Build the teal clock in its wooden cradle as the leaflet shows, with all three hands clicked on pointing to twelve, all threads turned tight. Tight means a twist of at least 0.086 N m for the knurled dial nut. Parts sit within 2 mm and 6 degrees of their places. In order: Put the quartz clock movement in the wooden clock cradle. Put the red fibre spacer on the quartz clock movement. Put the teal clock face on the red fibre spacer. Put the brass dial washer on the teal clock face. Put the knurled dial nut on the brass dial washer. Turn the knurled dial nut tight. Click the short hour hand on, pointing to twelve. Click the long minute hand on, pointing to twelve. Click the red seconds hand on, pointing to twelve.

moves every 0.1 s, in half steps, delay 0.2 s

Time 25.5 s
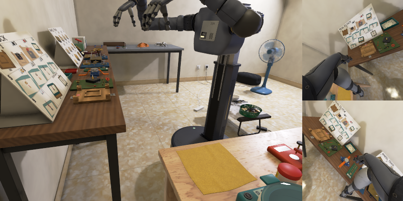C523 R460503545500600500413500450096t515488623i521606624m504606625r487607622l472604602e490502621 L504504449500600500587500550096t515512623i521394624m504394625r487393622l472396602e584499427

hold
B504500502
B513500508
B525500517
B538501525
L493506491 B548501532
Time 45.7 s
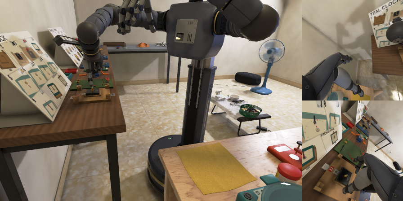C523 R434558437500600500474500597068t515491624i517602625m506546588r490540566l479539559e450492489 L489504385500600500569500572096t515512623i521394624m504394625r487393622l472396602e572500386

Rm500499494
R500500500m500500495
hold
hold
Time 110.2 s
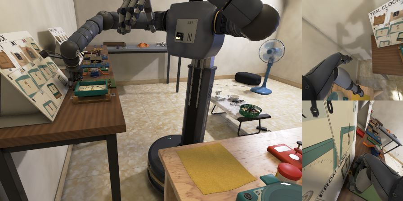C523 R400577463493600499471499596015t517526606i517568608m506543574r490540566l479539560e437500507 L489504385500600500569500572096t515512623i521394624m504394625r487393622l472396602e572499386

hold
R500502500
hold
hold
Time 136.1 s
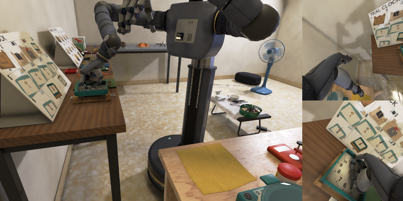C523 R434569437500600500406500466001t510535608i526557609m507545569r490541563l478541556e434487516 L489504385500600500569500572096t515512623i521394624m504394625r487393622l472396602e572499386

Ri496494496
Rt507508495
hold
Rt502500499i500501500
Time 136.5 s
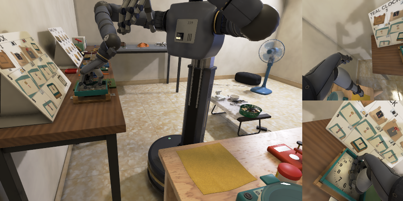C523 R434569437500600500406500466004t515533608i520559609m507545569r490541563l478541556e434487516 L489504385500600500569500572096t515512623i521394624m504394625r487393622l472396602e572499386

Rt502498499i500504500
Ri499505500
Rt498498500i502504500
Rt492500500i506501500
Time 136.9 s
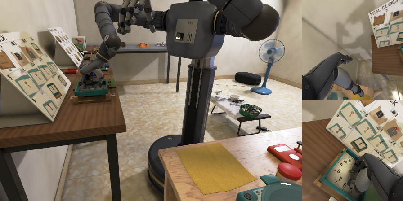C523 R434569437500600500406500466005t518533607i518560609m507545569r490541563l478541556e434487516 L489504385500600500569500572096t515512623i521394624m504394625r487393622l472396602e572499386

Rt489501500i510497500
Rt490502500i509496500
Rt495503500i504495499
R500500500t501506499i498493498
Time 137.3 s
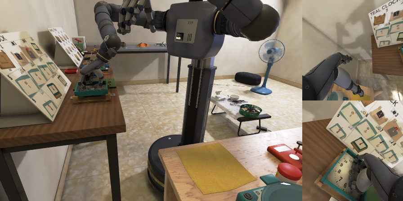C523 R434569437500600500406500466007t512531606i524563609m507545569r490541563l478541556e434487516 L489504385500600500569500572096t515512623i521394624m504394625r487393622l472396602e572499386

Rt506509498i495491497
Rt507507498i495492497
hold
Ri496494497
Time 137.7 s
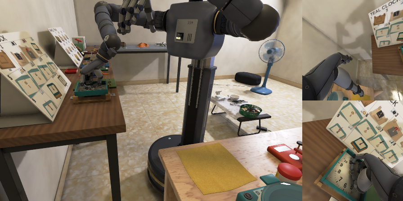C523 R434569437500600500406500466000t508536606i527556608m507545569r490541563l478541556e434487516 L489504385500600500569500572096t515512623i521394624m504394625r487393622l472396602e572499386

Rt507506497i496494496
Ri495494496
Rt508507496
Rt507507496i496493496
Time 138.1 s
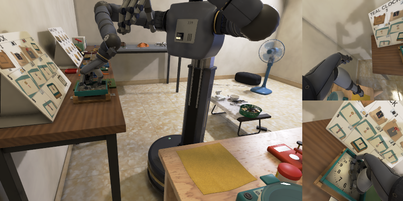C523 R434569437500600500406500466001t510535607i525557609m507545569r490541563l478541556e434487516 L489504385500600500569500572096t515512623i521394624m504394625r487393622l472396602e572499386

Rt507508495i498493496
hold
Rt502500499i499500500
Rt501499499i499503500
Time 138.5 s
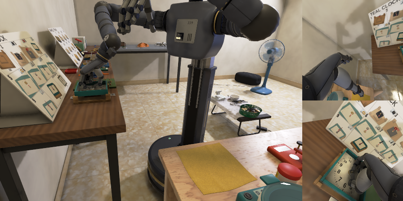C523 R434569437500600500406500466004t517533607i518559609m507545569r490541563l478541556e434487516 L489504385500600500569500572096t515512623i521394624m504394625r487393622l472396602e572499386

Rt501498499i499505500
Rt499498500i500505500
Rt495499500i504502500
Rt491501500i509498500
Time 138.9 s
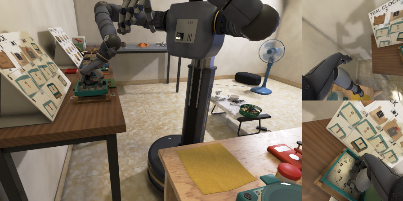C523 R434569437500600500406500466007t518531606i518563609m507545569r490541563l478541556e434487516 L489504385500600500569500572096t515512623i521394624m504394625r487393622l472396602e572499386

Rt489502500i510496500
Rt493503500i507495499
R500500500t499505500i501494499
Rt504508498i496492497
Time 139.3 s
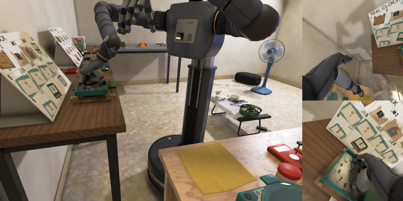C523 R434569437500600500406500466006t508532606i528561609m507545569r490541563l478541556e434487516 L489504385500600500569500572096t515512623i521394624m504394625r487393622l472396602e572499386

Rt506509498i494491497
Rt506506498i495494497
Rt507505498i496494497
Ri496494496
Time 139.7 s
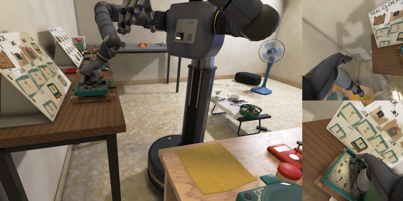C523 R434569437500600500406500466000t508536607i526557609m507545569r490541563l478541556e434487516 L489504385500600500569500572096t515512623i521394624m504394625r487393622l472396602e572499386

Rt507506496
Rt507507496i496494496
Rt507507496i496493496
Rt507508495
